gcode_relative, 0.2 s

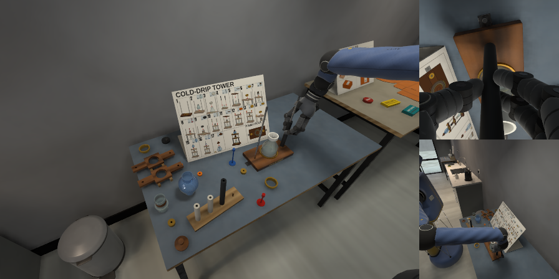R 796 -539 143, -4 38 -93, -100 -4 3, 9, tips 0 -17 176, 15 14 177, -15 15 178. Base. Head -10 43. Camera 139 -23 774, 72 -13 -69, -18 -98 0

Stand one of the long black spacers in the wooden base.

G91 G1 X-0.5 Y-0.3 Z-9.2 A0.0 B0.0 C0.0 S0.0
